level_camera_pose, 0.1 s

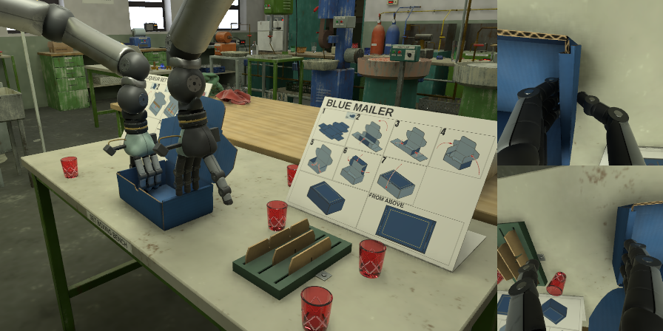R -96 339 789, 13 99 -7, -67 14 73, 126, tips 0 -76 145, 23 74 147, 0 74 147, -23 74 147. L -294 405 1005, 1 100 1, -69 0 73, 10, tips 0 3 141, 23 -24 148, 0 -25 148, -23 -24 148. Base. Camera 1220, 0 33 94, 100 1 0
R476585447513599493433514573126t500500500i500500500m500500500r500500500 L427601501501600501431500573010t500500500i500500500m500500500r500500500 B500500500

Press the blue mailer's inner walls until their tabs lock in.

R476588447518598488435521573126r500498501 L427601501502600501431501573000t500494496i500513496m500513496r500513496
